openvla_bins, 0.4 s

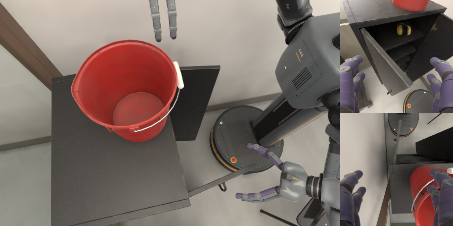R -30 -303 650, 1 39 92, 21 90 -39, 151, tips 22 -87 176, 22 87 176, -22 87 176, -22 -87 176. L 274 205 743, -71 -3 70, 32 -90 29, 151, tips 22 87 175, 22 -87 176, -22 -88 176, -22 88 176. Camera 2012, -1 -39 -92

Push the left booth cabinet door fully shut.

128 128 128 128 128 128 255 128 128 128 128 128 128 128 128 128 128 128 128 128 130 182 120 148 121 255 128 128 128 128 128 128 128 128 128 128 128 128
